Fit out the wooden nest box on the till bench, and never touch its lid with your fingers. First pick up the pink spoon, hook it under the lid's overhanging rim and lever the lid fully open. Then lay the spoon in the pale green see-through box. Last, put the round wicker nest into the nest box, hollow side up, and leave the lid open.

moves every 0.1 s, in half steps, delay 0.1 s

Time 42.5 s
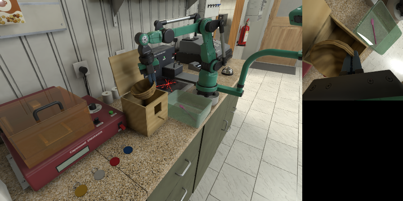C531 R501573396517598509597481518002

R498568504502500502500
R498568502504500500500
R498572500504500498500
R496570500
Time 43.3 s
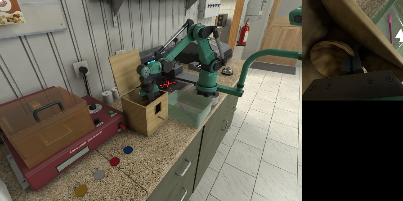C531 R500601397518598512596480519002

R500524500502500500500
R500514500
hold
R500500500
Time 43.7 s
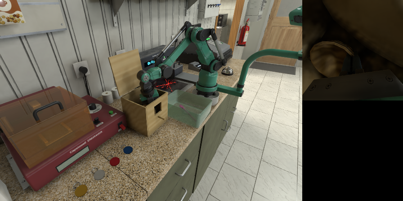C531 R500604397518597513596480518002

hold
R500500500500500500520
hold
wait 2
R500496500
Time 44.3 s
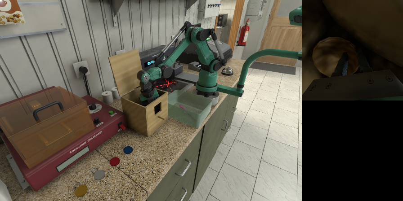C531 R500604397518597513596480518022

R500478500498500500500
R500458502
R502434502498502502500
R504416500498502502500
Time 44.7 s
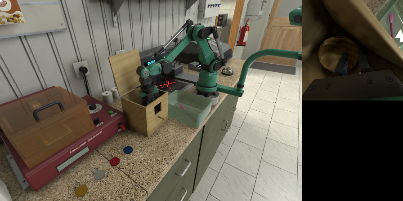C531 R500595397518598512596480518022

R506408500496500502500
R504410500496500502500
R504424500496502502500
R504446500
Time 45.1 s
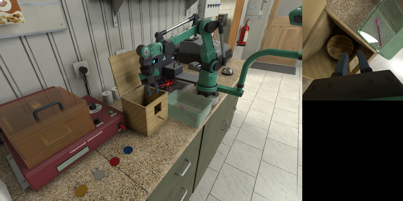C531 R501577397516598509597482518022

R502472500498500502500
R500492500
hold
hold
R504492490494500510540
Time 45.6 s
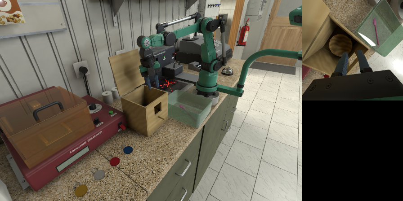C531 R501573397515598508597483518022

R506482478488500522540
R511472470479502534540
R515464462473502539540
R521462462469502541540
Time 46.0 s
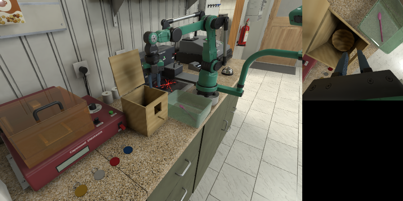C531 R503569392497600497598504518041

R523460462465502539524
R527458465461500539500
R529456467459500537500
R531458471459500533500
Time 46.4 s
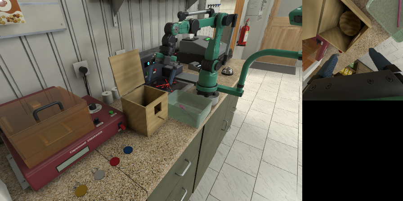C531 R508560384468590472592536512075

R530462475463500527500
R526468481470498521500
R516478488478498516500
R508488494
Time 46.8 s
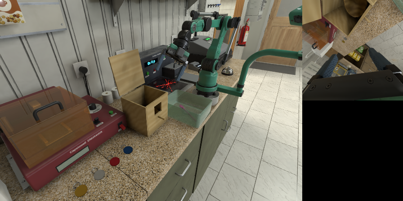C531 R514553379453574451584554501075

R504496498496500502500
R500500500
hold
hold
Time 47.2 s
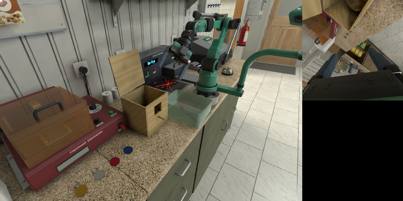C531 R515552379451571448583556499075

hold
hold
hold
hold
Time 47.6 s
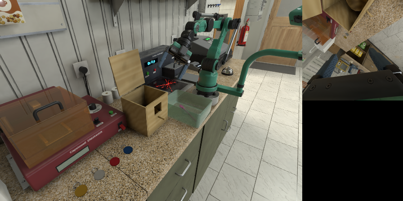C531 R514552379451571449583556499075

hold
hold
hold
hold
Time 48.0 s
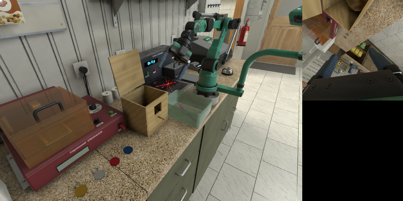C531 R514552379451571449583556499075

done
